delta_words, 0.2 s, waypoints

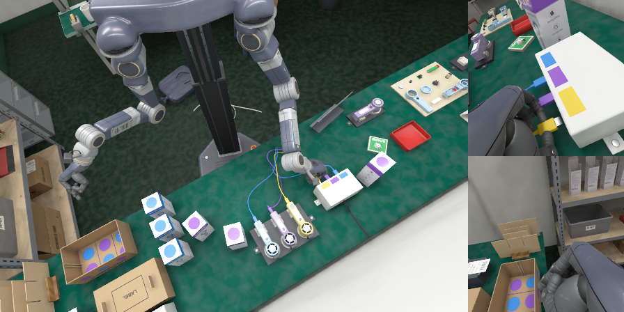R -667 805 255, 8 71 -70, -99 1 -10, 0, tips 21 44 80, 17 46 124, 7 44 74, -10 40 66, -22 39 60. L 242 1079 379, 7 97 -24, -87 -6 -49, 4, tips 18 -33 106, 19 -59 108, 6 -45 62, -10 -43 56, -22 -42 51. Base. Camera 1111, -11 90 43, 99 12 0

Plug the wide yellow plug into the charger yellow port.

R right 0 tipaway 0t500500500i499502501m500500500r500499501l500500500 L right 1 near 2 tipaway 0 close 4t501490495i502511494m500500500r500500500l500500500 B500500500
